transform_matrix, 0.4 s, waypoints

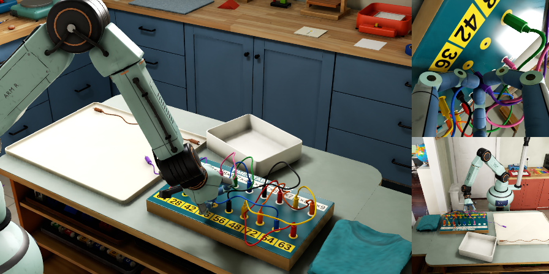R 377 -349 874, 67 12 -73, 72 17 68, 9, tips 0 -10 131, 13 5 133, -12 5 133. Base. Camera -552 -984 1669, 71 50 -49, 57 -82 -2
matrix: -0.208 0.715 0.667 0.377 0.978 0.169 0.123 -0.349 -0.025 0.678 -0.735 0.874; gripper: 0.009; thumb: 0.000 -0.010 0.131; index: 0.013 0.005 0.133; middle: -0.012 0.005 0.133
base: 0.000 0.000 0.000

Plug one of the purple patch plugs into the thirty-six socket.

matrix: -0.209 0.730 0.651 0.376 0.978 0.168 0.125 -0.349 -0.019 0.662 -0.749 0.872; gripper: 0.008; thumb: 0.000 -0.013 0.133; index: 0.011 0.006 0.133; middle: -0.011 0.006 0.132
